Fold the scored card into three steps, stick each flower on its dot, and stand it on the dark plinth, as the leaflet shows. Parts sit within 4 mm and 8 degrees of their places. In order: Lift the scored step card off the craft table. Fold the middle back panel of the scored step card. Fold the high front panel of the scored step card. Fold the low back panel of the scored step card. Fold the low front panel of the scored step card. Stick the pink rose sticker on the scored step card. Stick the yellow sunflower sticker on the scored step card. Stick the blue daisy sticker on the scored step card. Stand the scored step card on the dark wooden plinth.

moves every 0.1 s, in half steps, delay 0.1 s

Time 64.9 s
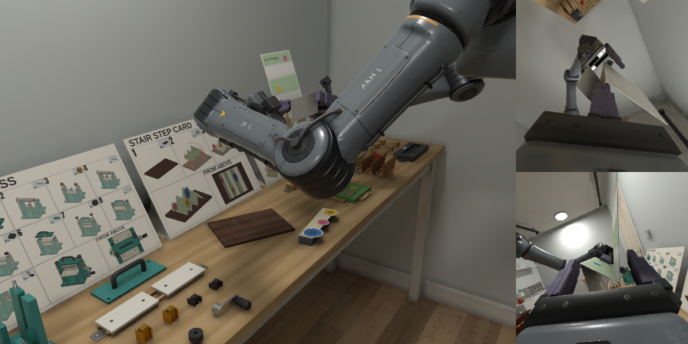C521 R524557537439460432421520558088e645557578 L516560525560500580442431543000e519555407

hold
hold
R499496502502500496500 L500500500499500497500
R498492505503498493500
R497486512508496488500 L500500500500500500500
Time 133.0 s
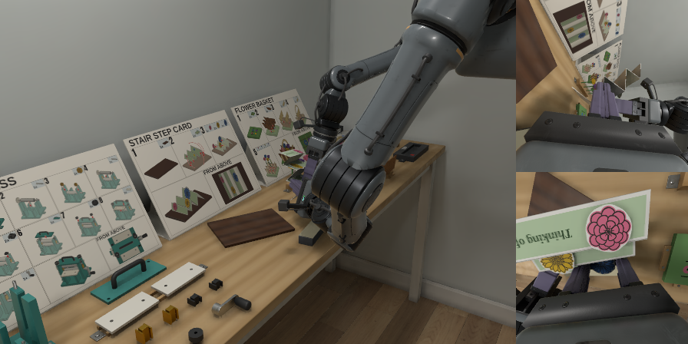C521 R531621550471595493540519590050e615533588 L519616536468498595529405508000e533567416

hold
hold
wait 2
R501498498
R501496498
R502494501
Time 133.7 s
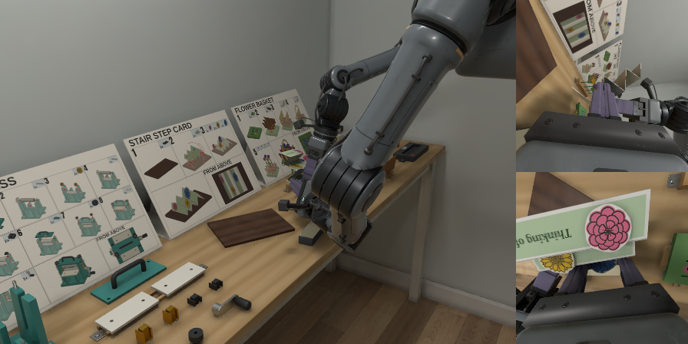C521 R532621550471595493540519590057e615533588 L520616536468498595529405508000e533567416

R501492503
R503494508
R509500515
R512504523
R515508531
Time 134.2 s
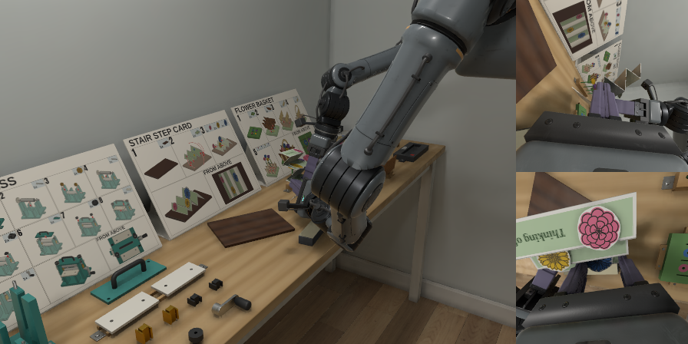C521 R533620552471595493540519590057e617533589 L519616536468498595529405507000e533567416

R514510528
R507512518
R500512509
R499510502
R499508502
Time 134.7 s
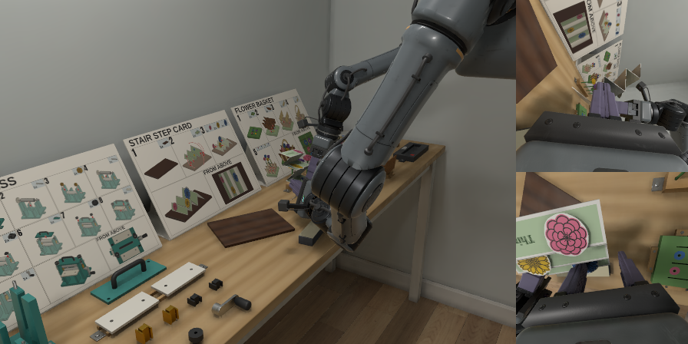C521 R535623557471595492540519590057e620533590 L519617536468498595529405508000e533567416

hold
hold
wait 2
R499506502
hold
hold
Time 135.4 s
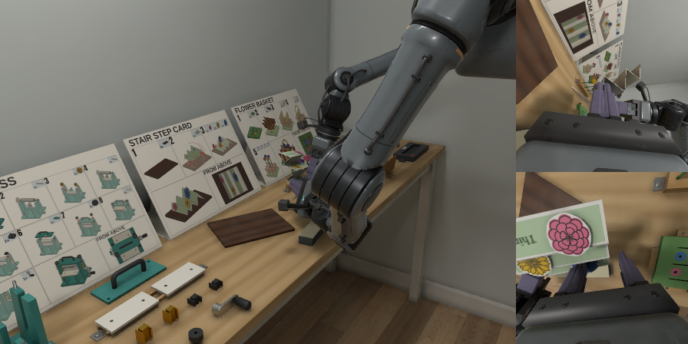C521 R535623557470595492539520590057e620533590 L519617536468499595530405509000e533567416

R502504501
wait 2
R502498501
R505490502
R513482501
R521476498
R524474495
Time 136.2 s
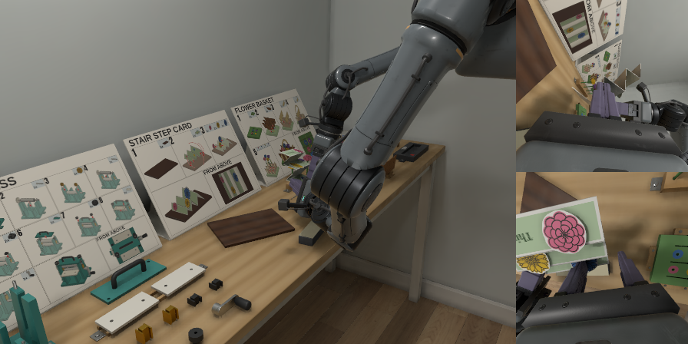C521 R536621557471595493540519590057e621532591 L519616536468498595529405508000e533567416

R523478493
R515486496
hold
hold
hold
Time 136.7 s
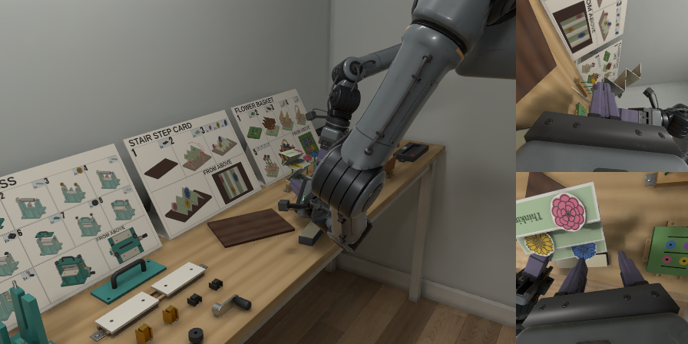C521 R541616556471595493540519590057e625530594 L519616536468498595529405507000e533567416

R498492499502496501460 L496492500500504496500
R497482497501492503460 L492482499496506489500
R494468495503488503460 L486470496492510483500
R494456495505484504500 L486458496490514478500
R492448492504480506460 L483452495489516475500
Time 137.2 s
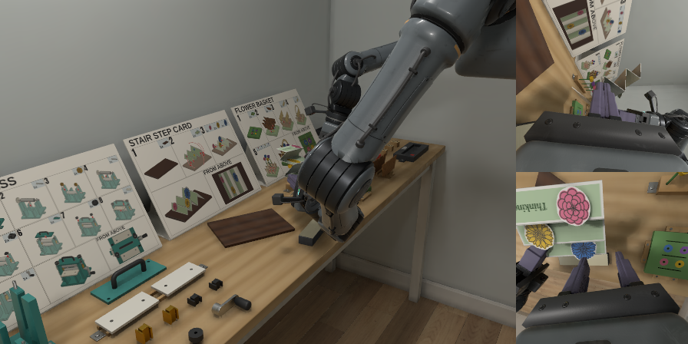C521 R540611556469595493533518593041e625528594 L518612536474504597520403510000e527563412

R493444490502478505500 L483448495488518473500
R495442491499476506500 L484448493486518472500
R493440490499474508500e509466515 L482448492484516471500
R496442489496476509500 L484448493484514471500
R496440489494476508500 L481448494484514473500
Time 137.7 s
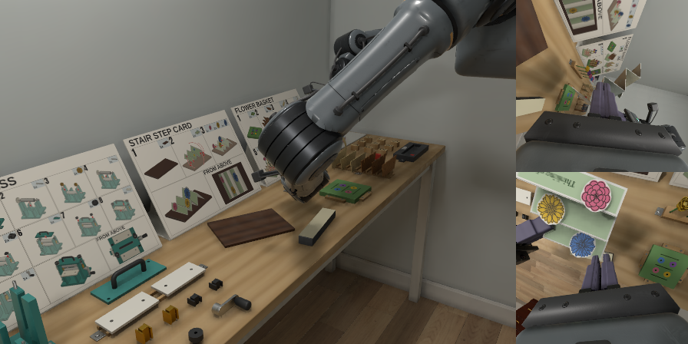C521 R538595553465593486510519598007e626521598 L513597534492521597496402521000e512547401

R496440489493474510500 L482448492482514472500
R494438489490474513500 L482446492482512472500
R495440487488476512500 L482448492481512474500e468438494
R495442487487476514500 L482448492479512473500e471442500
R493440486484476517500 L480446491479510473500e477448503
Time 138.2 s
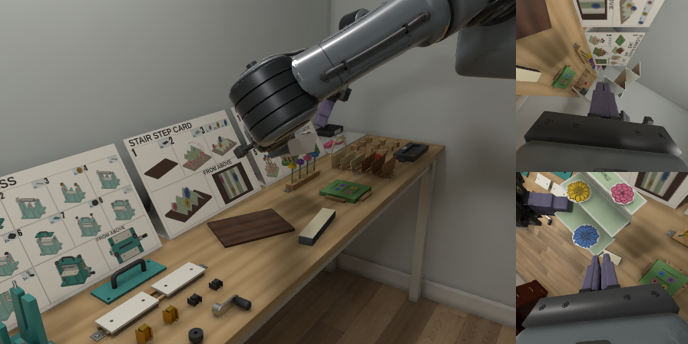C521 R537578550460586469484527595007e631515601 L508583531511538592475411539000e503530397

R493442486483478519500 L483448490478510475500
R492444483482480521500 L483448490476510474500
R491444481479480522500 L482446492476508474500
R490446483479482522500 L484450493477508477500
R491450485482484521500 L484454493478508479500
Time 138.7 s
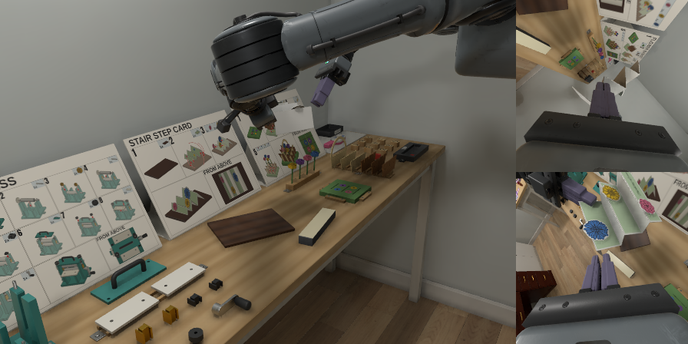C521 R535562545453571447460536584007e638513603 L503568528529551581459430559000e498517399

R492462488484488517500 L487464494482506486500
R495474491488492512500 L493476497489504491500
R500488496 L496488498
L497496501499500497500
R498500499
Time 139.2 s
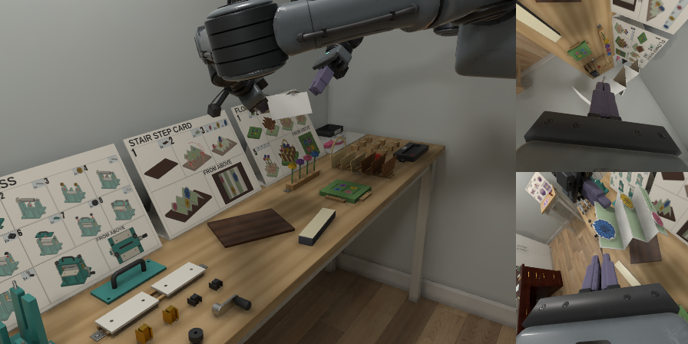C521 R534554543451560436449539576007e641514603 L500561527537557573455442568000e495511403

hold
hold
hold
R499504497496500498500
R496508494495500498500
R495510491
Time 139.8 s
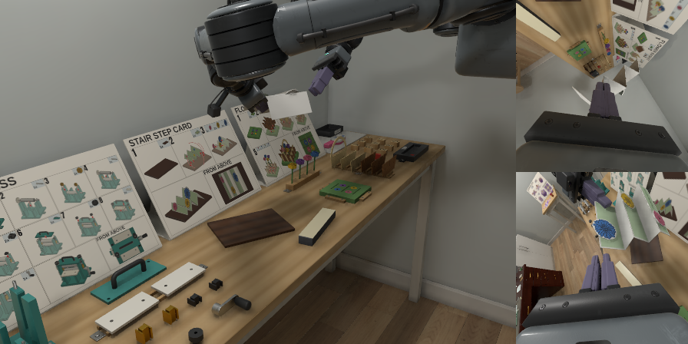C521 R533555542451559435449541576007e641514603 L500561527538557573455442568000e495511404

R492510488
R488514484
R485520480
R483522479
R484520477
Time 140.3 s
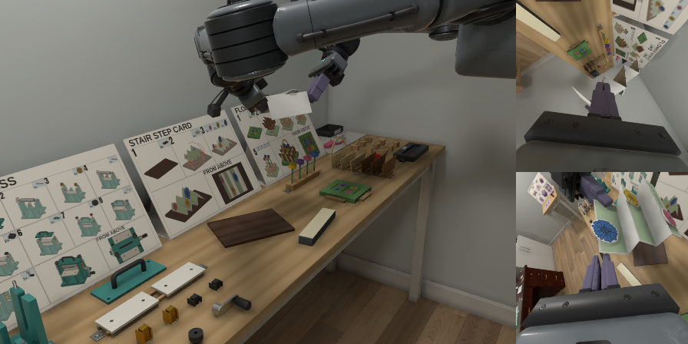C521 R530559538452559435449542575007e637517601 L500561527538557573455442568000e495511404

R487514481
R490510489
R495506496
hold
hold
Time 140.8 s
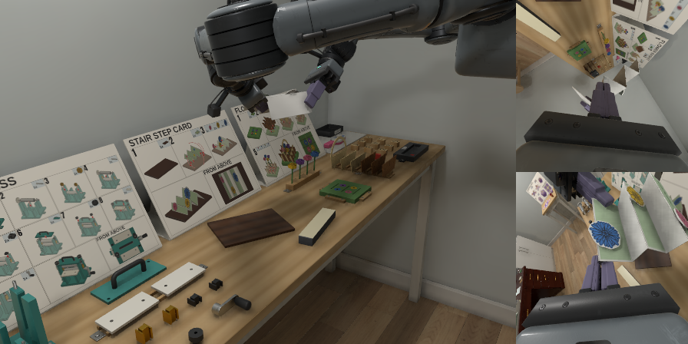C521 R527562535452559435449542575007e633519600 L500561527538557573455442568000e495511404

hold
R500500500500500500493
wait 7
L502500501500500500510
L502500501500500500508
hold
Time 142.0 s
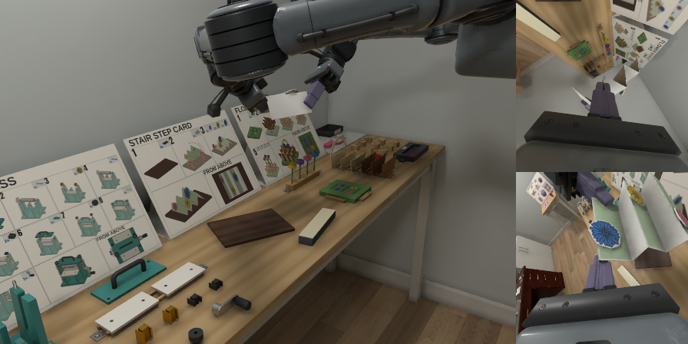C521 R528562535452559435449542575000e634519600 L500561527538557573455442568000e495511403

hold
hold
hold
L498496495
L493490486
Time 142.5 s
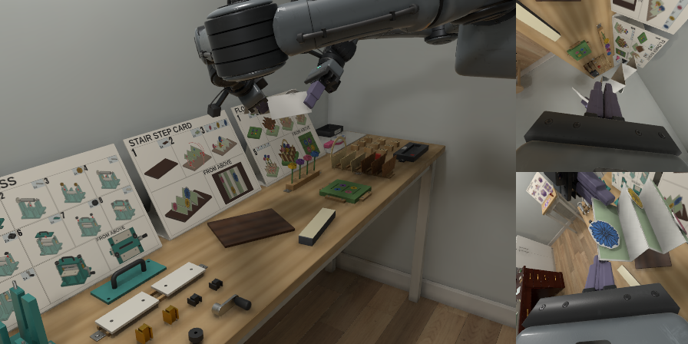C521 R527562535452559435449542575000e633519600 L500561527538557573455442568006e495511404

L488482477
R500500500500502500500 L486478472
L486480472
L487482475
L486488478502498505500
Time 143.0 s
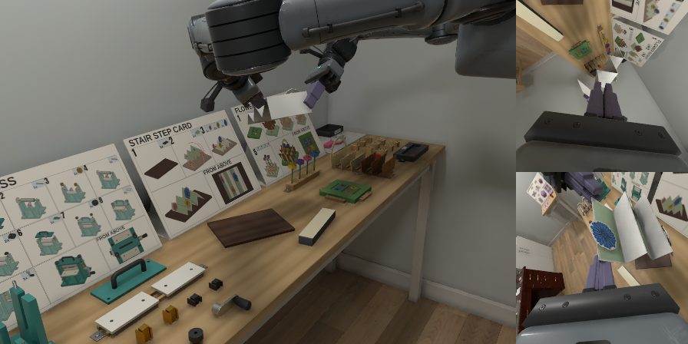C521 R527562534451558435450542576000e634520600 L497556521538557573455442568006e496509398

R500500500 L484498477505492513500
L476508470510486526500
L467512457514480541500
L457514444515474550500
L452514435514470557500
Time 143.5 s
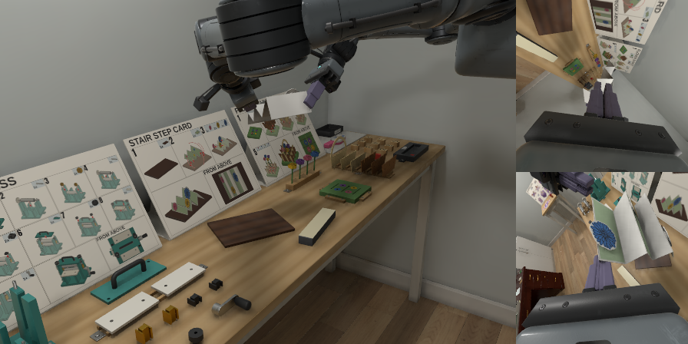C521 R527562534451558435450542576000e634520600 L490557512513556582464426557006e501507385

L451514432513468558500
L451512432511468559500
L453510433506468560500
L455510434503466556500
L462510444500470544500
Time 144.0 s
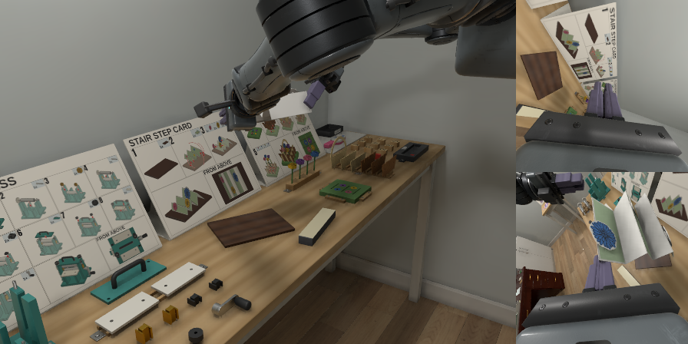C521 R527562534451558435450542576000e634520600 L477560493460541582496410543006e513505365

L472508459499478532500
L484504477500488520500
hold
L498500499501498503500
hold
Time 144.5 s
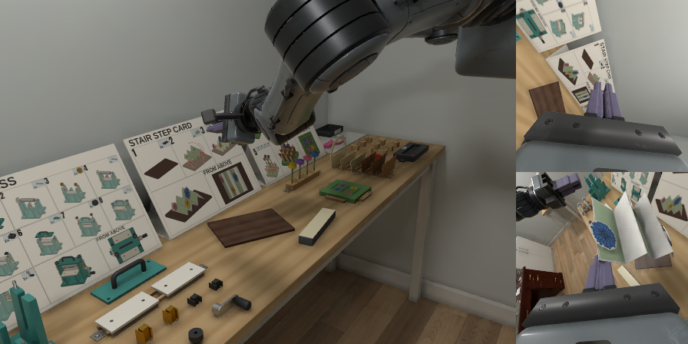C521 R527562534451558435450542576000e634520600 L472561485441531575509411544006e516507363

hold
B500502500
B500510500
B500521500
B500531500
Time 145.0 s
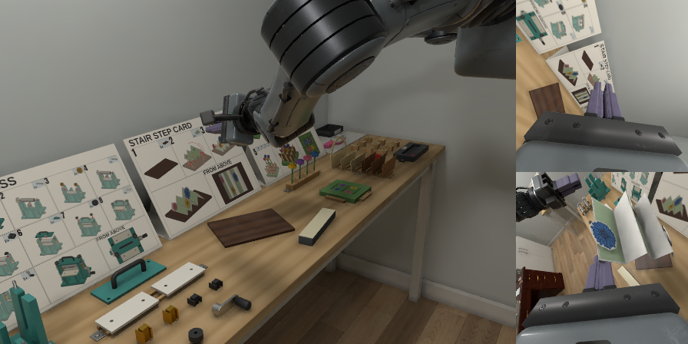C521 R526562533451559435450542576000e633520599 L470561483441530575509411544006e514507362

B501541500
B501549500
B500555500
B500560500
B501564500
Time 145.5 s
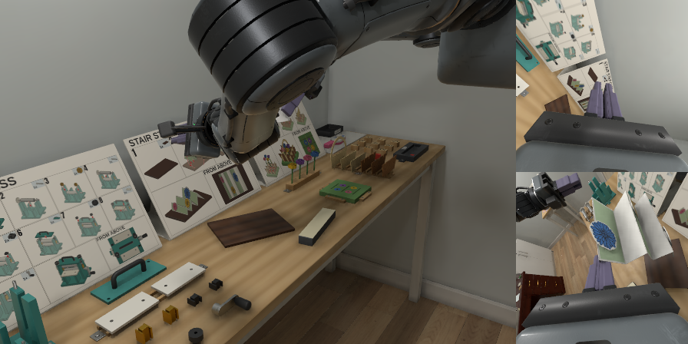C521 R510562512451558435450542576000e619520580 L455561462441530575509411544006e500507343

B501565500
B501565500
B500563500
B500559500
B501553501
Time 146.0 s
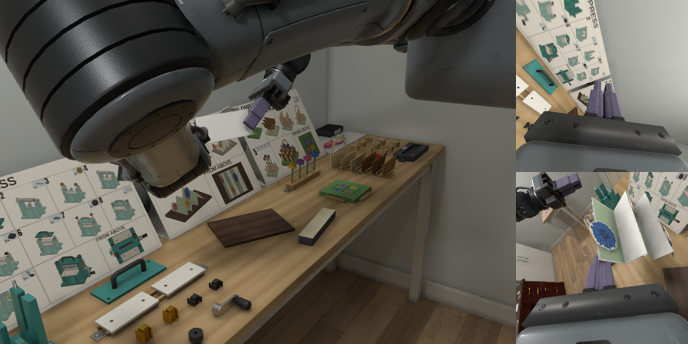C521 R488562483451558435450542576000e597520551 L433561433441530575509411544006e479507315

B501545500
B500537500
B500528500
B500518500
B500508500
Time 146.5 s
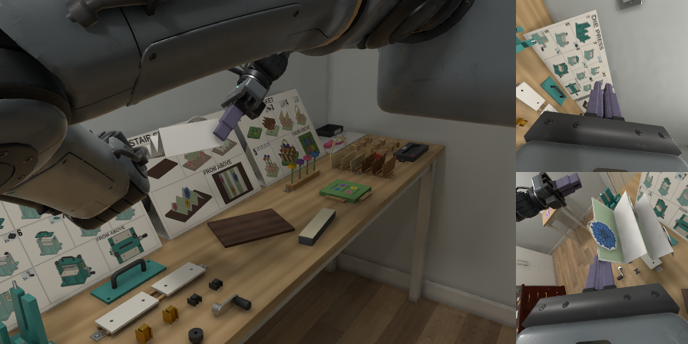C521 R475562466451558435450542576000e582520532 L420561416441530575509411544006e464507296

hold
hold
hold
hold
R500506511502508501500
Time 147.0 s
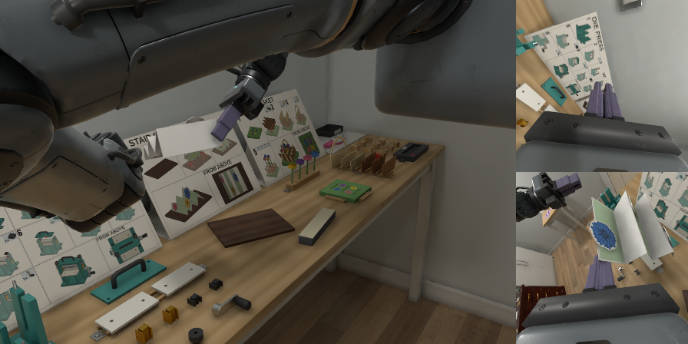C521 R475562465451558435450542576000e581520531 L419561416441530575509411544006e463507294

R498514523503518499500
R500526539505530498500
R499534552507540499500
R500542559507548499500
R499546561508550497500
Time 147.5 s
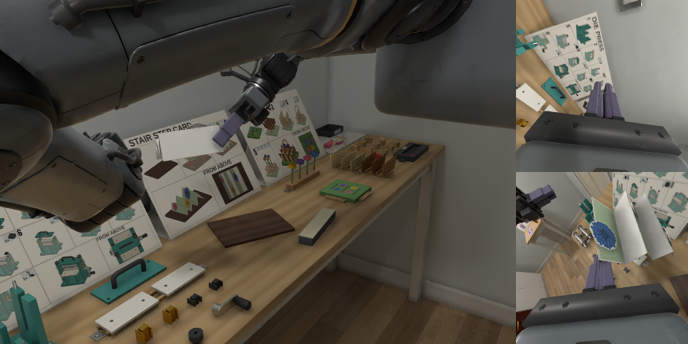C521 R475569475437562453472538588000e588522531 L419561416441530575509411544006e463507294

R499552561510552498500
R499554561510552498500
R503558558510552498500
R503560556510552498500
R505562553508550497500
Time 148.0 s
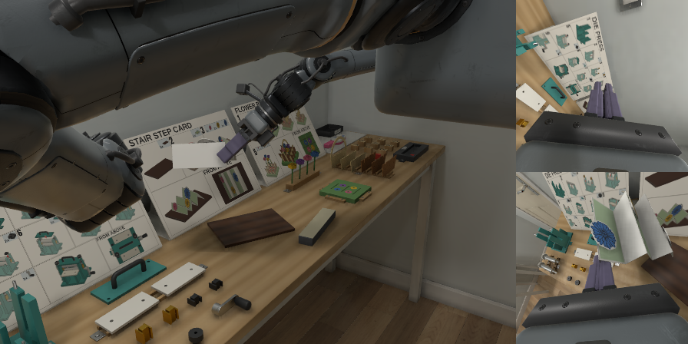C521 R475584492425566493519531593000e596528529 L419561416441530574509411544006e463507294

R504566550510550498500
R505568548510552498500
R507572544510552498500
R507576543510552498500e462540472
R507580538510552498500
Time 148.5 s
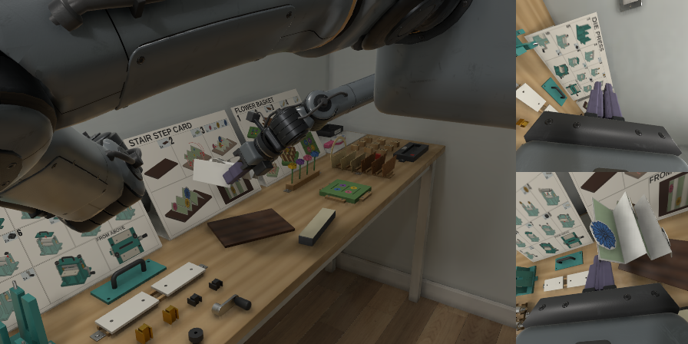C521 R477603505434567534562523575000e593540523 L419561415441530574509411544006e463507294

R507580534510550498500
R509582528510544498500
R507578523507536499500
R503570517504526500500
R500558511504514500500
